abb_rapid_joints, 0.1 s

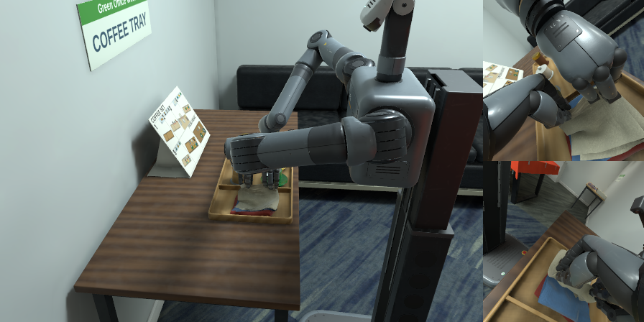R joints 74 88 -109 131 115 -28 -64, 348 -199 88, -5 0 -100, -4 100 0, 2, tips 16 36 124, 24 51 125, 6 58 126, -13 49 122. L joints 80 19 -97 90 83 -29 0, 444 -195 89, -6 1 -100, -4 100 1, 0, tips 17 -35 124, 24 -49 125, 6 -55 124, -13 -47 121. Torso joints 735. Base. Camera 260 1018 868, 15 -86 -49, -99 -16 -2
T_ROB_R: MoveAbsJ [73.8,87.9,-109.1,131.3,114.5,-28.0,-63.8], vmax, fine, tool0;
T_ROB_R: g_MoveTo 1.6;
T_ROB_R: Set_thumb [16.3,36.0,123.8];
T_ROB_R: Set_index [23.8,50.7,124.8];
T_ROB_R: Set_middle [5.6,57.6,125.9];
T_ROB_R: Set_ring [-12.7,49.1,121.8];
T_ROB_L: MoveAbsJ [79.5,18.7,-97.2,89.7,83.0,-29.0,0.2], vmax, fine, tool0;
T_ROB_L: g_MoveTo 0.3;
T_ROB_L: Set_thumb [16.6,-35.2,123.5];
T_ROB_L: Set_index [23.7,-49.4,124.6];
T_ROB_L: Set_middle [5.6,-54.5,123.6];
T_ROB_L: Set_ring [-12.6,-47.5,120.8];
Set_torso [735.1];
Set_base [0.0,0.0,0.0];

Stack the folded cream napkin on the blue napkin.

T_ROB_R: MoveAbsJ [72.2,87.7,-108.6,129.5,116.1,-28.2,-66.7], vmax, fine, tool0;
T_ROB_R: g_MoveTo 0.0;
T_ROB_R: Set_thumb [18.0,47.6,120.3];
T_ROB_R: Set_index [22.7,43.1,121.8];
T_ROB_R: Set_middle [5.6,51.7,123.3];
T_ROB_R: Set_ring [-12.8,47.6,121.3];
T_ROB_L: MoveAbsJ [79.9,16.1,-98.6,86.7,84.2,-27.6,-0.4], vmax, fine, tool0;
T_ROB_L: g_MoveTo 0.0;
T_ROB_L: Set_thumb [18.0,-46.2,119.9];
T_ROB_L: Set_index [23.5,-41.4,121.8];
T_ROB_L: Set_middle [5.6,-54.9,123.3];
T_ROB_L: Set_ring [-12.5,-47.4,120.8];
Set_torso [732.4];
